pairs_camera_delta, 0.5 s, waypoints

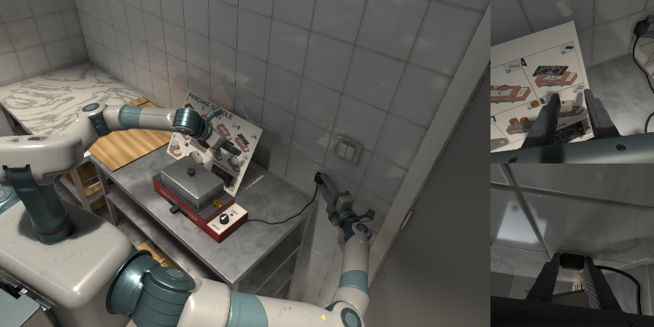R 292 67 1268, -26 -64 72, -6 76 65, 39. L -43 -54 1259, 54 30 78, 57 55 -61, 41. Base. Camera 981, 5 -76 -65

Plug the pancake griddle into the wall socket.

R: position x=+0 y=+4 z=-4 rotation rx=-0.1 ry=+0.3 rz=-0.2 grip=+17 | L: position x=+0 y=+0 z=+0 rotation rx=+0.0 ry=+0.5 rz=+0.2 | base forward=+1 left=+0 turn_left=+0.1
